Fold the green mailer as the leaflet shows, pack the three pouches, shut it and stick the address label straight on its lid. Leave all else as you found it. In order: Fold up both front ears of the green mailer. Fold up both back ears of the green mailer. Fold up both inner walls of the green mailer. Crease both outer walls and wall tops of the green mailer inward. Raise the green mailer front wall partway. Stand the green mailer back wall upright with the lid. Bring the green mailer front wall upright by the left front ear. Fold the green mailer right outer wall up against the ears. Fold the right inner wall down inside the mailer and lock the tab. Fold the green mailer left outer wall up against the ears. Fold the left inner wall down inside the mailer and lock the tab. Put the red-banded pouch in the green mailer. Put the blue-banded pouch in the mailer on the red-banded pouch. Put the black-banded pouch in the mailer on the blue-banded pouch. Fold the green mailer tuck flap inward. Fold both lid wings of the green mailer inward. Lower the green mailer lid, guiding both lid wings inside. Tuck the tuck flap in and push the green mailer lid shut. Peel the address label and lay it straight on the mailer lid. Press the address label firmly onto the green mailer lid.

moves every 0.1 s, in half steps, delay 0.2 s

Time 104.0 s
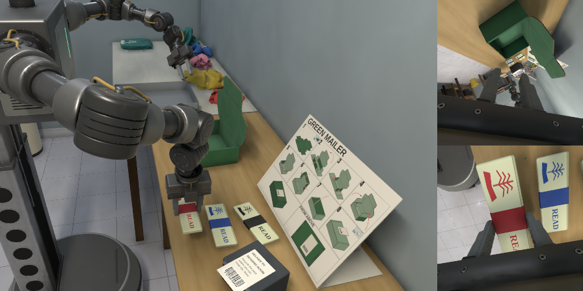C532 R486664423496599513597500525052e460567367 L474629589533557425579440489031e387573648

R504496516
R511492537
R518486564
R524482583500498500500
R527482595
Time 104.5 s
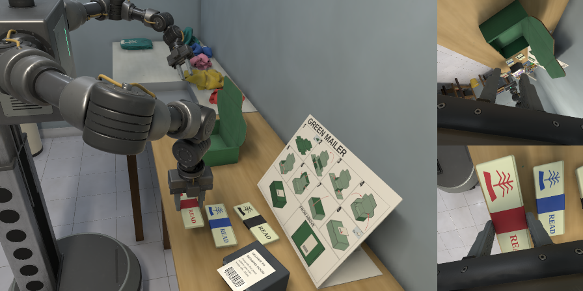C532 R488663430496599513597500525052e465566373 L474629588533557425579440489031e387573648

R527482599
R523482601e548484591
R519484602
R516490604500498498500
R512494606
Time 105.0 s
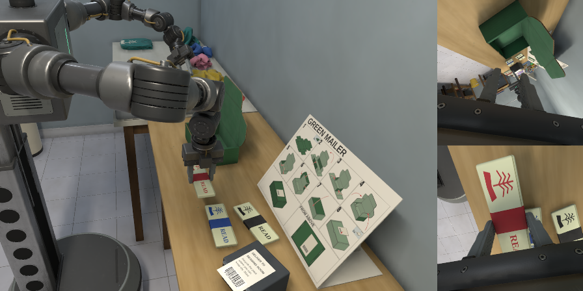C532 R494658457496599513597500526052e478563396 L474629589533557425579440489031e387573648

R508496605502498500500
R504498605
R504500607500498500500
R502502605
R502500605
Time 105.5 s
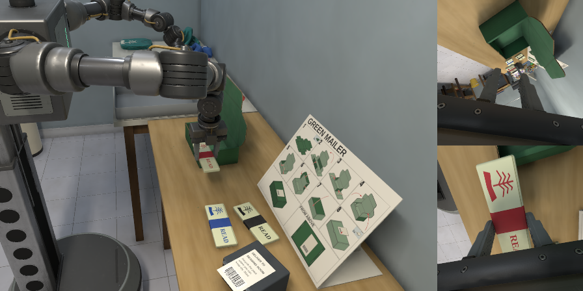C532 R497657486496599513596501528052e485564422 L474629589533557425579440489031e387573648

R502500605502498498500
R502500605
R502500605
R502500605500498500500
R505506601
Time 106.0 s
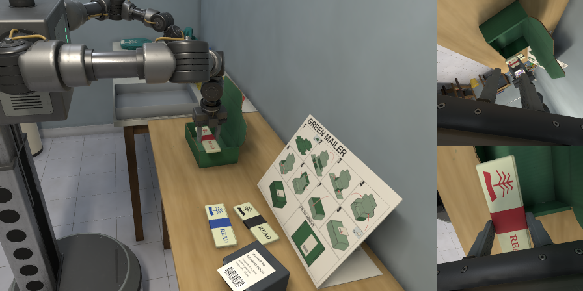C532 R497658514496599513596500529052e484567450 L474629589533557425579440489031e387573648

R504524589
R502544570
R500568540
R503580512
R502576498
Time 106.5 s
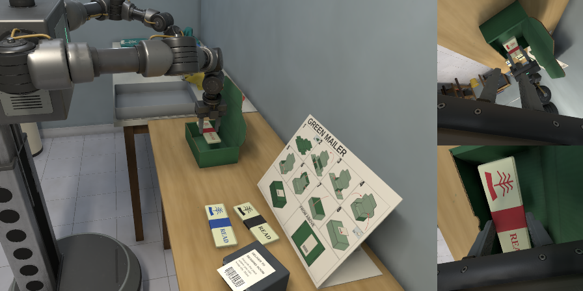C532 R498667536495599513595501530052e475575475 L473629589533557425579440489031e387573648

R502562496
R500548498
R500534498500500498524
R500518500
R500508498500500500500
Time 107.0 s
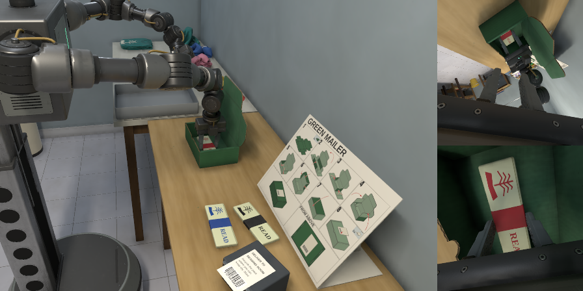C532 R498682535496599513595500530052e472586478 L474629589533557425579440489031e387573648

hold
hold
hold
hold
hold
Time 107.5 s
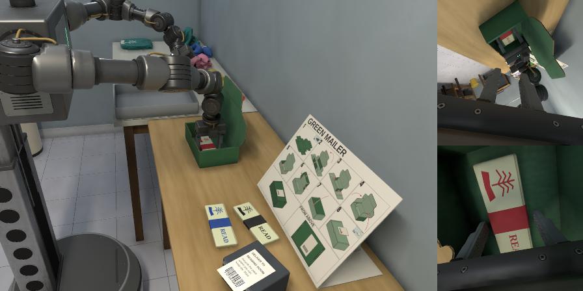C532 R498683535496599513595500530076e472586478 L474629589533557425579440489031e387573648

R500500500
hold
hold
hold
R500480500
R500458500
